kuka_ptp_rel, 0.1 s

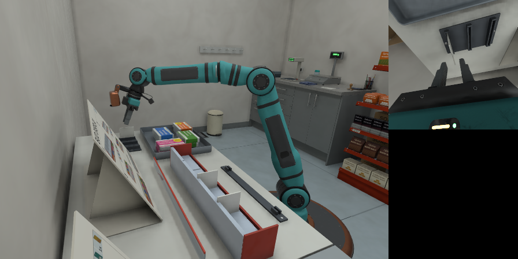R joints 53 18 78 12 67 -35, 605 -648 106, 33 -12 -94, 36 93 1, 30. Base. Camera 1144 365 455, -67 -67 -33, -72 70 3

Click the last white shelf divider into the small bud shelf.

; hold
